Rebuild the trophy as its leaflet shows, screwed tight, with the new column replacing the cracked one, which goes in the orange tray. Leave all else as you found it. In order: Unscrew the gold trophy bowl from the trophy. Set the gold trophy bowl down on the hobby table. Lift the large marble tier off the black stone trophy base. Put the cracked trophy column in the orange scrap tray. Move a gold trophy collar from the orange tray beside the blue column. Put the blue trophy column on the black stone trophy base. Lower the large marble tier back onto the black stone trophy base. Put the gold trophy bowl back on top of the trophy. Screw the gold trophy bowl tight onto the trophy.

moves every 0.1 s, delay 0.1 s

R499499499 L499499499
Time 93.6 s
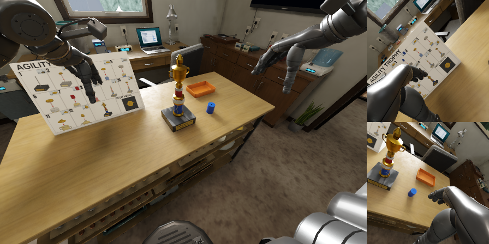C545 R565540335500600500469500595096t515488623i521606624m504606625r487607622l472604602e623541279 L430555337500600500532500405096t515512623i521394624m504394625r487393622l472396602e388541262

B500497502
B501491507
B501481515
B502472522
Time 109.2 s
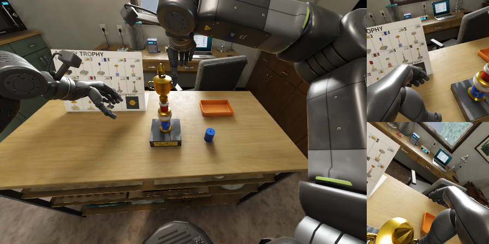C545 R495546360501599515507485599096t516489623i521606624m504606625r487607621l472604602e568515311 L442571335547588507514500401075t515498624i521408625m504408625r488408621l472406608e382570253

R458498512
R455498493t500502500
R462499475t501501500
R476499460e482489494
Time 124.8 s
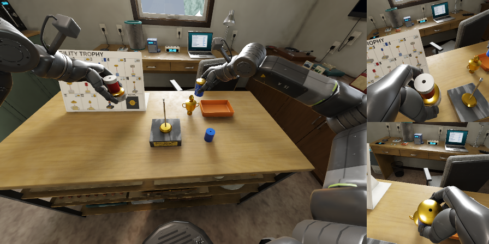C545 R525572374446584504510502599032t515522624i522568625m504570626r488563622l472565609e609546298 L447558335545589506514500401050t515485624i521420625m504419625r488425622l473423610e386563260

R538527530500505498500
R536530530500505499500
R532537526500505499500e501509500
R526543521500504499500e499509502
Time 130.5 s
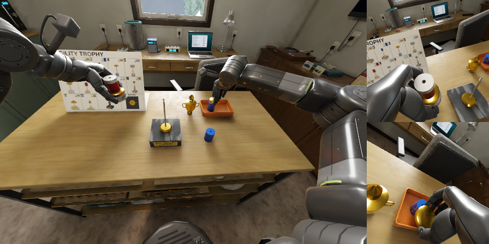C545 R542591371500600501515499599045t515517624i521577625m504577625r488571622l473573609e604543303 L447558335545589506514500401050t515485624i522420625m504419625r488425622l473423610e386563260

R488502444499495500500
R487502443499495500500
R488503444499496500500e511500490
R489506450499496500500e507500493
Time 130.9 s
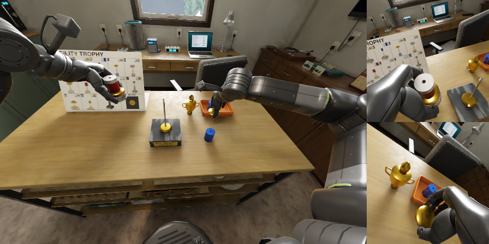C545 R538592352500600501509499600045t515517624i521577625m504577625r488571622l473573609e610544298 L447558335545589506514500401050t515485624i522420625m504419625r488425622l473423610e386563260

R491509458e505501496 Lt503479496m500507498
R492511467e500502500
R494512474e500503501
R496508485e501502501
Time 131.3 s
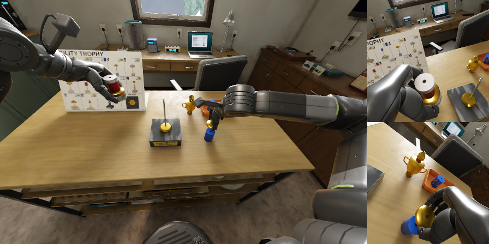C545 R535597337500600500507500600045t515517624i521577625m504577625r488571622l473573609e611545297 L447558336545589506514500401050t516485624i522421625m504419625r488425622l473423610e386563260

R499503493
hold
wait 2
R499503499
R499506499
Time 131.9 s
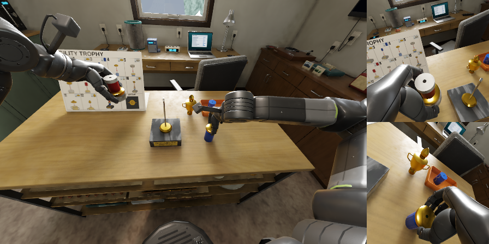C545 R534597337500600500507500600045t515517624i521577625m504577625r488571622l473573609e611545297 L447558335545589506514500401050t516485624i522421625m504419625r488425622l473423610e386563260

R499507499500499499500
R499505499
R499503499
R499502499 Lt501479496
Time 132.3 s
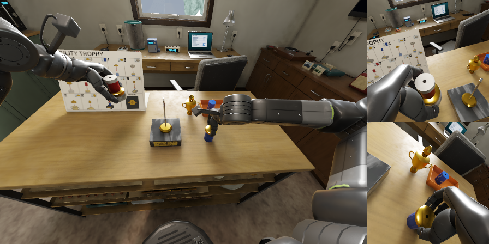C545 R534600337501600500506500600045t515517624i521577625m504577625r488571622l473573609e611546297 L447558335545589506514500401050t516485624i522421625m504419625r488425622l473423610e386563260

hold
R500500499
hold
hold
Rt501507500i500496500m500498500
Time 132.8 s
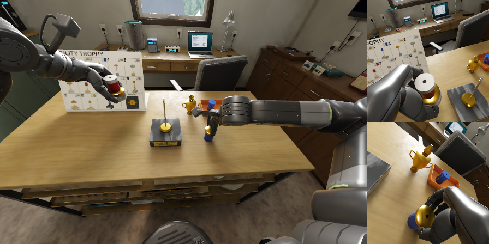C545 R534601337501600500506500600047t515516624i521578625m504577625r488571622l473573609e611546298 L447558335545589506514500401050t515485624i522421625m504419625r488425622l473423610e386563260

Rt499500500i500499500m500499500
Rt500499500i500501500m500501500r500501500l500501500
Rt500499500i500502500m500502500r500502500l500502500
Rt500498500i500502500m500503500r500503500l500503500
Rt500498500i500503500m500503500r500504500l500504500
Rt500492500i500508500m500508500r500512500l500513500
Rt500491500i500508500m500508500r500515500l500515500
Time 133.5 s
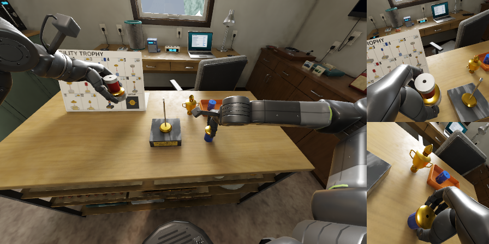C545 R534601337501600500506500600052t515513624i521581625m504581625r488575622l472577609e611546297 L447558335545589506514500401050t515485624i522421625m504419625r488425622l473423610e386563260

R500500499500500504500
R501503499501500509500
R503505499501500514500
R503506498501500516500
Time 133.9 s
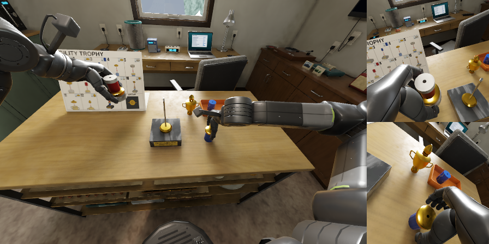C545 R534602337493600500506500600068t515505624i521588625m504588625r487589622l472591609e615549293 L447558335545589506514500401050t515485624i522421625m504419625r488425622l473423610e386563260

R503507499501501517500
R503507499502500517500
R503507499502500518500
R503507498501500518500
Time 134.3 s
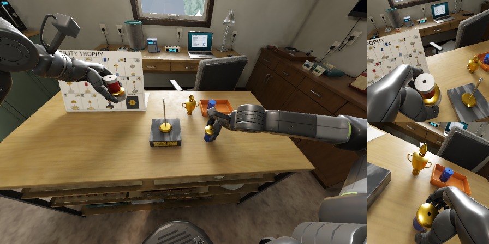C545 R535605337470596502506500600068t515505624i521588625m504588625r488589622l472591609e623553282 L447558335545589506514500401050t515485624i522421625m504419625r488425622l473423610e386563260

R503507498501500518500
R503507499501500517500
R502506499501500514500
R501504499501500510500
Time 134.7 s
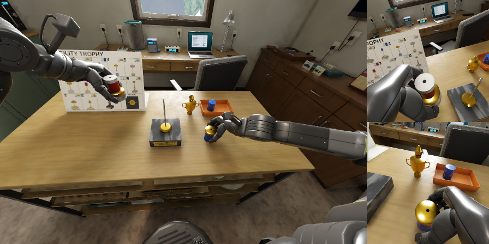C545 R535608337447585503506500600068t515505624i521588625m504588625r487589622l472591609e627554273 L447558336545589506514500401050t515485624i522421625m504419625r488425622l473423610e386563260

R500502499501500506500
hold
hold
hold
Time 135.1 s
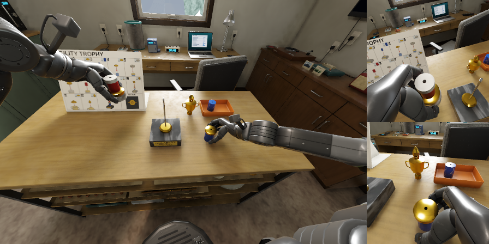C545 R535609337442582504506500600068t515505624i521588625m504588625r487589622l472591609e628555271 L447558336545589506514500401050t515485624i522421625m504419625r488425622l473423610e386563260

Rt500506500i500495500m500494500r500495500l500493501
Rt500512500i500489500m500489500r500490500l500487501
Rt500512500i500488500m500488500r500489500l500487500
Rt500511500i500488500m500488500r500488500l500490500
Rt500510500i500488500m500488500r500488500l500490500
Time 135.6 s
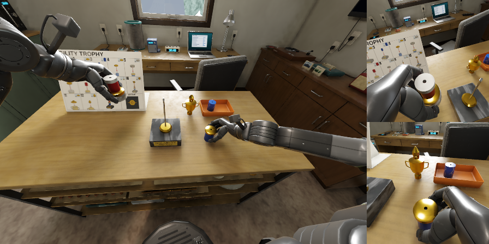C545 R535609337442582504506500600046t515516624i521577626m504577625r488579622l473577609e628555271 L447558336545589506514500401050t515485624i522421625m504419625r488425622l473423610e386563260

Rt500509500i500489500m500489500r500488499l500495500
Rt500499500i500499500m501500500r500494499l500496500
Rt501508498i499497499m500500499r500497500l500497500
Rt501517496i499494498m500498498
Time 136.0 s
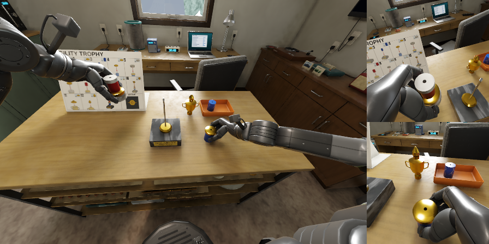C545 R535609337442582504506500600037t515518625i522570626m504570626r488566621l472570609e628555271 L447558336545589506514500401050t515485624i522421625m504419625r488425622l473423610e386563260

R500497499t502522494i499489497m500495498
R500487499t502519495
R499474498499501499500t502520495i500486496m501491498r500497500l500497500
R494461498499500499500
